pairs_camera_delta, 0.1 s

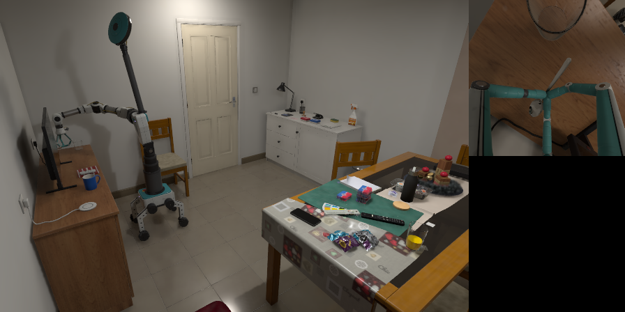R -1592 -69 2512, 2 93 37, 71 25 -66, 0, tips 0 -8 167, 5 4 168, -4 3 167. Base. Camera 1718, -1 -93 -37

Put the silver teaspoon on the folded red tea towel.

position x=+33 y=-1 z=-1 rotation rx=+0.0 ry=+0.7 rz=+0.2 grip=+1 thumb thumb_x=+0 thumb_y=+4 thumb_z=-2 index index_x=-4 index_y=-3 index_z=-3 middle middle_x=+4 middle_y=-3 middle_z=-2 | base forward=+0 left=+0 turn_left=+0.0
